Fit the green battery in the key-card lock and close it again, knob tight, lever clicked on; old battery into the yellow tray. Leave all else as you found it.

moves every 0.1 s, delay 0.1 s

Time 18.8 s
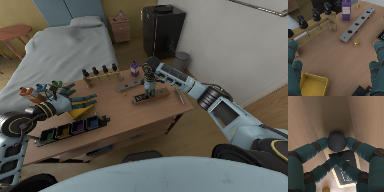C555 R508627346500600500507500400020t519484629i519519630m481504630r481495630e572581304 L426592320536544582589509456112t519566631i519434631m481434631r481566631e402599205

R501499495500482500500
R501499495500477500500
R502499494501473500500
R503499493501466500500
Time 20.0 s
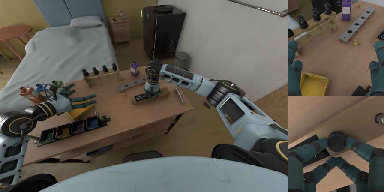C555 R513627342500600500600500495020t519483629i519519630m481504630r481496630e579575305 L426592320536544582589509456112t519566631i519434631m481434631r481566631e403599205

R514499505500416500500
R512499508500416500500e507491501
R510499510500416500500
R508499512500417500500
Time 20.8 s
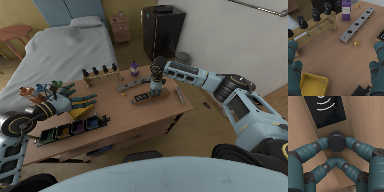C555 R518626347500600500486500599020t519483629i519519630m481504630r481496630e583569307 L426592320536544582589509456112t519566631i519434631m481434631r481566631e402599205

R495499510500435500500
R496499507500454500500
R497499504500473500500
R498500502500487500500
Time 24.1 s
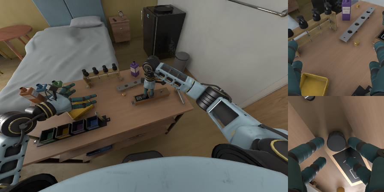C555 R509626348500600500472499404035t519475631i519525630m481525631r481475631e571582304 L426592320536544582590509456112t519566631i519434631m481434631r481566631e402599205

R510500509500584499500e497506497
R512500506500584499500e500505497
R512499504500582499500
R512499502500571500500
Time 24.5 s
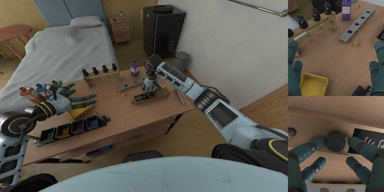C555 R511626351500600500408500461035t519475631i519525630m481525631r481475631e570584303 L426592320536544582590509456112t519566631i519434631m481434631r481566631e402599205

R510499500500557500500
R507500499501537500500
hold
hold
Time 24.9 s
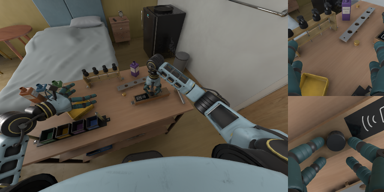C555 R514626351500600500402500519035t519475631i519525630m481525631r481475631e570587301 L426592320536544582589509456112t519566631i519434631m481434631r481566631e402599205

hold
hold
hold
R500499499500499500500t500505500i500495500m500495500r500504500
R500499499500497500500i500490500
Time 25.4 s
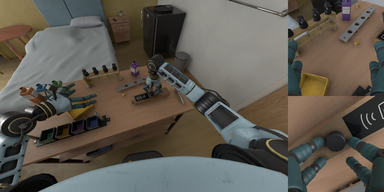C555 R514626351500600500403500523034t519475631i519525630m481525631r481475631e570587301 L426592320536544582589509456112t519566631i519434631m481434631r481566631e402599205

R500499500500494500500t500505500r500504500
R499499500500489500500t500505500i500496500m500495500r500504500
R497499500500479500500t500500499i500502500m500496500r500504500
R495499499500467500500t500499500m500496500r500504500
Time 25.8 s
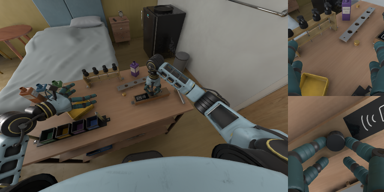C555 R514626351500600500401500516024t519480631i519520631m481519631r481480631e570587301 L426592320536544582590509456112t519566631i519434631m481434631r481566631e402599205

R493500498500450500500t500502500i500498500m500499500r500501500
R491500497500436500500t500510497i500486496m500490496r500510496
R490499495500427500500t500517494i500476491m500480491r500520492
R490499492500422500500t500520492i500470486m500475487r500525488
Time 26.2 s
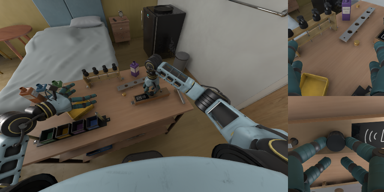C555 R511626351500600500406500465023t519481631i519520631m481513629r481486629e570584303 L426592320536544582590509456112t519566631i519434631m481434631r481566631e402599205

R492499490500420500500t500519492m500482490r500518491
R494499488500419500500t500520492i500470485m500485492
R497499487500419500500r500514492
R499499487500419500500
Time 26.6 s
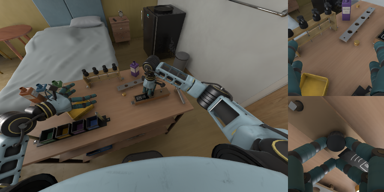C555 R509626348500600501464501407021t519482630i519519631m481505626r481494626e572580305 L426592320536544582590509456112t519566631i519434631m481434631r481566631e402599205

R502499487499419500500e509493501
R505499487500419500500
R507499488500419500500
R509499490500419500500
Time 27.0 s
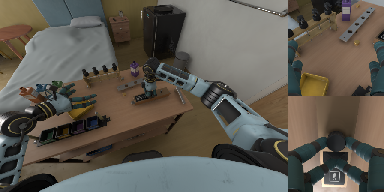C555 R509626344500600500546500411021t519482630i519519631m481505626r481494627e574578305 L426592320536544582589509456112t519566631i519434631m481434631r481566631e402599205

R511499492500419500500
R513499494500419500500
R514499497500419500500
R514499500500419500500
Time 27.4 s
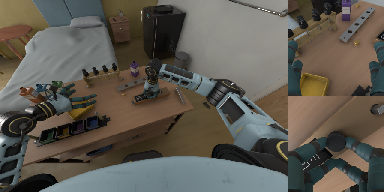C555 R512626342500600500597500476021t519482630i519519631m481505626r481494627e579575306 L426592320536544582589509456112t519566631i519434631m481434631r481566631e402599205

R513499503500419500500
R513499505500419500500
R511499508500419500500
R509499510500419500500
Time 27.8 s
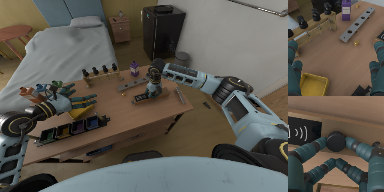C555 R516626343500600500582500558021t519482630i519519631m481505626r481494627e583571306 L426592320536544582589509456112t519566631i519434631m481434631r481566631e402599205

R507499512500419500500
R504499513500419500500
R501499513500418500500
R499499513500420500500
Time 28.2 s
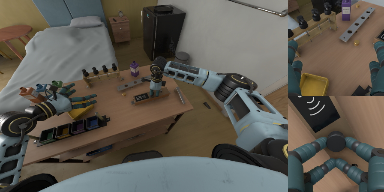C555 R518626346500600500510500599021t519482631i519519631m481505626r481494627e583568307 L426592320536544582589509456112t519566631i519434631m481434631r481566631e402599205

R497499511500431501500
R496499508500445501500
R497499505500464500500
hold
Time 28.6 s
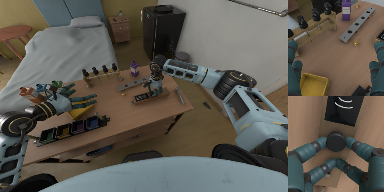C555 R517626349500600500443500582021t519482631i519519631m481505626r481494627e582565308 L426592320536544582590509456112t519566631i519434631m481434631r481566631e402599205

hold
hold
hold
hold
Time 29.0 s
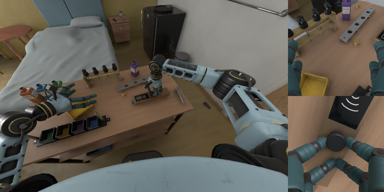C555 R517626350501600500433501575021t519482631i519519631m481505626r481494627e581565308 L426592320536544582589509456112t519566631i519434631m481434631r481566631e402599205

R500499499500503501500t500515495i500476490m500489495r500511495
R501499498500508501500t500505498i500492497m500496498r500504498
R502499497500519501500t500499500i500501500m500501500r500499500
R503499495500533500500t500497500i500503500m500503500r500497500
R503499492500550500500t500496500i500505500m500505500r500495500
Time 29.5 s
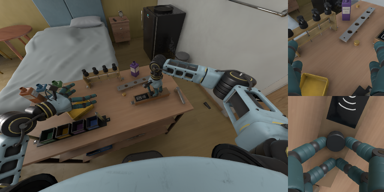C555 R517626349500600500442500581025t519479631i519520631m481506627r481492627e581565308 L426592320536544582589509456112t519566631i519434631m481434631r481566631e402599205

R503499489500565500500t500494500i500507500m500513502r500488502
R502500487500575500500t500494500i500504500m500514503r500487503
R500500486500580500500t500499500m500513503r500488503
R498500487500582500500
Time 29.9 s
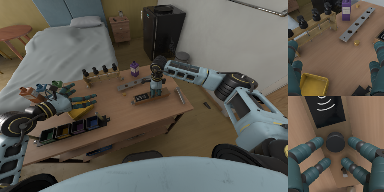C555 R518626346500600500504500600037t519473631i519526631m481518629r481482629e583566307 L426592320536544582589509456112t519566631i519434631m481434631r481566631e402599205

R495500487500582500500i500499500m500505502r500495502e499513496
R492500489500582500500m500503501r500497501
R490500491500583500500
R489499494500583500500
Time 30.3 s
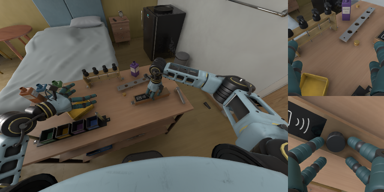C555 R516626343500600500578500562034t519475631i519525631m481524631r481476631e583570306 L426592320536544582589509456112t519566631i519434631m481434631r481566631e402599205

R488499496500583500500
R487499499500583500500
R488500502500583500500
R489500505500583500500
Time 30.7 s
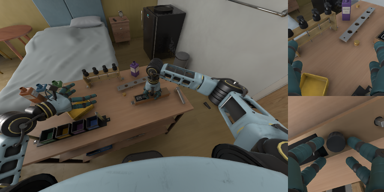C555 R512626342500600500598500480034t519475631i519525631m481525631r481475631e580573306 L426592320536544582590509456112t519566631i519434631m481434631r481566631e402599205

R490500507500582500500
R493500509500582500500
R494499510500582500500
R498499511500583500500e486512498
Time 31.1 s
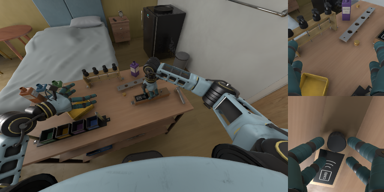C555 R509626344500600500548500412034t519475631i519525631m481525631r481475631e576576306 L426592320536544582590509456112t519566631i519434631m481434631r481566631e402599205

R500499512500583500500e487513497
R503500511501583500500
R505500511500583500500
R508500510500583500500
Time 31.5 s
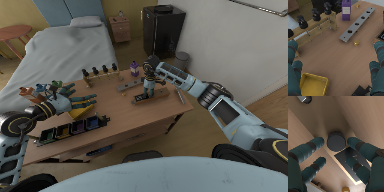C555 R509626348500600500464500407034t519475631i519525631m481525631r481475631e572580305 L426592320536544582590509456112t519566631i519434631m481434631r481566631e402599205

R510500508500582500500
R512500505500582500500
R513500503500580499500
R512500501500570499500
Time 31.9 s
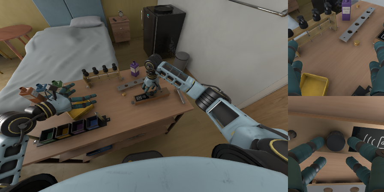C555 R512626351500600500406500467034t519475631i519525631m481525631r481475631e571583303 L426592320536544582589509456112t519566631i519434631m481434631r481566631e402599205

R510499500500556500500
R506500499500536500500
R504499499501520500500
hold
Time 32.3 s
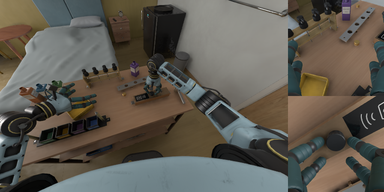C555 R514626351500600500403500524034t519475631i519525631m481525631r481475631e571586302 L426592320536544582589509456112t519566631i519434631m481434631r481566631e402599205

hold
hold
hold
R500500499500499500500t500505500i500495500m500495500r500505500
R500500499500497500500
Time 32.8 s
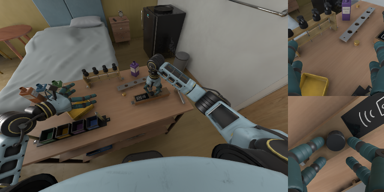C555 R515626351500600500404500528034t519475631i519525631m481524631r481475631e571586301 L426592320536544582589509456112t519566631i519434631m481434631r481566631e402599205

R499499499500494500500t500505500i500495500r500505500
R499499499500489500500t500505500i500495500m500495500r500505500
R497499500500479500500t499500500i500495500m500496500r500505500
R495500500500467500500t500504499i500494498m500496499r500505499
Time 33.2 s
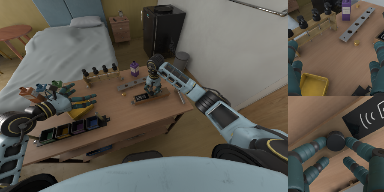C555 R514626351500600500402500521024t519480631i519520632m481519631r481481631e571586301 L426592320536544582589509456112t519566631i519434631m481434631r481566631e402599205

R492500499500450500500t500511496i500484494m500486495r500514495
R491499497500435500500t500518493i500474488m500477489r500523489e498491506
R490499495500425500500t500520491i500472486m500477488r500523488
R490499493500421500500t500521492i500470486m500484491
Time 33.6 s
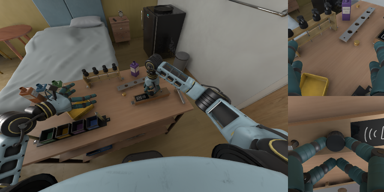C555 R512626351500600500405500470021t519481631i519518631m481506626r481494627e571584303 L426592320536544582590509456112t519566631i519434631m481434631r481566631e402599205

R492499490500419500500
R493498489500418500500i500470485
R496499487500418500500
R498499486500418500500
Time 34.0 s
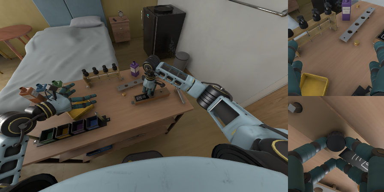C555 R509626348500600500460500409021t519482631i519519631m481506626r481495626e571581305 L426592320536544582590509456112t519566631i519434631m481434631r481566631e402599205

R502499486500418500500
R504499487500418500500
R507499488500418500500
R509499490500418500500
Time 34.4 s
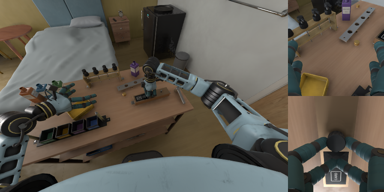C555 R509626344500600500543500410021t519482631i519519631m481506626r481495626e575577306 L426592320536544582589509456112t519566631i519434631m481434631r481566631e402599205

R511499492500418500500
R513499494500418500500
R514499497500418500500
R514499500500418500500
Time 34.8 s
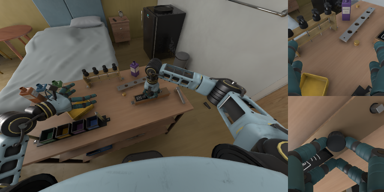C555 R512626342500600500597500474021t519482631i519519631m481506626r481495626e579574306 L426592320536544582589509456112t519566631i519434631m481434631r481566631e402599205

R514499503500418500500
R513499505500418500500
R511499508500417500500
R509499510500417500500
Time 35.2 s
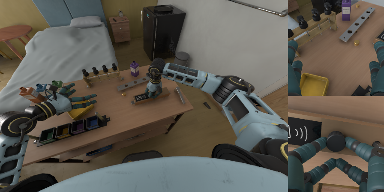C555 R516626343500600500582500557021t519482631i519519631m481506626r481495626e583570306 L426592320536544582589509456112t519566631i519434631m481434631r481566631e402599205

R507499512500418500500
R504499513500418500500
R501499513501418500500
R498499513500420500500
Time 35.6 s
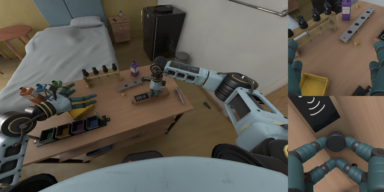C555 R518626346500600500510500600021t519482631i519519631m481506626r481495626e583567307 L426592320536544582589509456112t519566631i519434631m481434631r481566631e402599205

R497499511500430500500
R496499508500444500500
R497499505500464500500
hold
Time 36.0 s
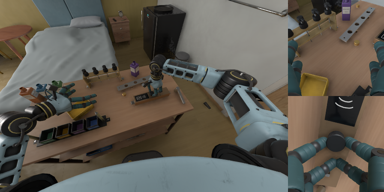C555 R517626349500600500442501581021t519482631i519519631m481506626r481495626e581565308 L426592320536544582590509456112t519566631i519434631m481434631r481566631e402599205

R499499501501492501500
R500499500
hold
R500499499500500500500
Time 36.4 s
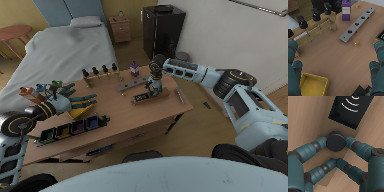C555 R517626350500600500433500574021t519482631i519518631m481506626r481495626e581564308 L426592320536544582589509456112t519566631i519434631m481434631r481566631e402599205

Rt500515494i500476489m500489494r500511494
R500499499500503500500t500505498i500492497m500496498r500504498
R501499499500508500500t500499500i500501500m500501500r500499500
R502499497500519500500t500497500i500503500m500503500r500497500
R503499495500533500500t500496500i500505500m500505500r500495500
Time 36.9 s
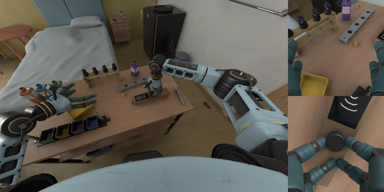C555 R517626349500600500436500577024t519479631i519520631m481507627r481493627e581564308 L426592320536544582589509456112t519566631i519434631m481434631r481566631e402599205

R504499491500550500500t500494500i500507500m500512503r500487503
R504500489500565500500i500504500m500513504r500486504
R502500487500575500500t500499500m500512504r500488504e505510495
R500500486500580500500m500508502r500492502e503512495
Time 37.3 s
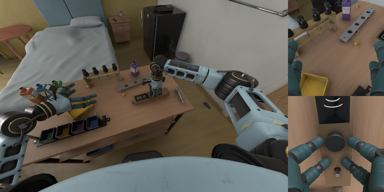C555 R518626347500600500482500598036t519474631i519525631m481518629r481482630e583565307 L426592320536544582589509456112t519566631i519434631m481434631r481566631e402599205

R497500487500582500500m500505501
R495500488500583500500r500497500
R492499489500583500500
R490499491500583500500m500501500
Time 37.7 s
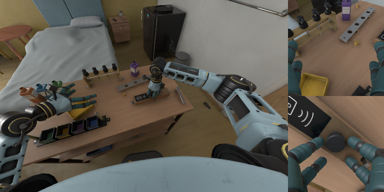C555 R517626344500600500563500578034t519475631i519525631m481524631r481476631e583569306 L426592320536544582589509456112t519566631i519434631m481434631r481566631e402599205

R489499494500583500500m500501500
R488500496500582500500
R488500499500582500500
R488500502501583500500
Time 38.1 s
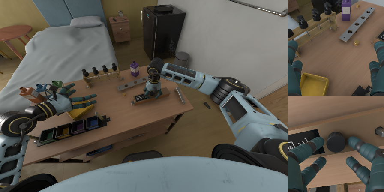C555 R513626342500600500600500502034t519475631i519525631m481525631r481475631e581572306 L426592320536544582590509456112t519566631i519434631m481434631r481566631e402599205

R489500504501583500500
R490499507501583500500
R492500509500583500500
R494499510500583500500
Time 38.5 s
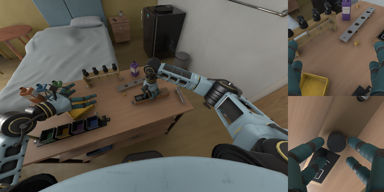C555 R510626344500600500566500425034t519475631i519525631m481525631r481475631e577575306 L426592320536544582590509456112t519566631i519434631m481434631r481566631e402599205

R497499511500583500500e486512498
R500500511500582500500e488513497
R503500512500582500500e490512496
R506500511500582500500e492512495
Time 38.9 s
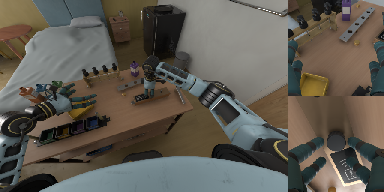C555 R508626347500600500485500401034t519475631i519525631m481525631r481475631e573578306 L426592320536544582590509456112t519566631i519434631m481434631r481566631e402599205

R508499510501583500500
R510500508501583500500
R512500505500583500500
R513500503500581500500
